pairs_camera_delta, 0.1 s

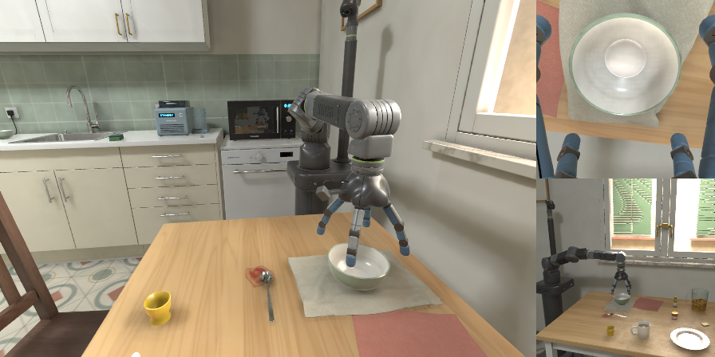R 198 130 545, 2 95 30, 49 -27 83, 150, tips 0 -86 146, 86 0 147, 0 86 147, -86 0 147. Camera 401, -2 -95 -30

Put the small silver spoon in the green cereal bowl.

position x=-4 y=+0 z=-1 rotation rx=-0.5 ry=+0.3 rz=+0.0 thumb thumb_x=+0 thumb_y=+4 thumb_z=+1 index index_x=-3 index_y=+0 index_z=+0 middle middle_x=+0 middle_y=-3 middle_z=+0 ring ring_x=+3 ring_y=+0 ring_z=+0
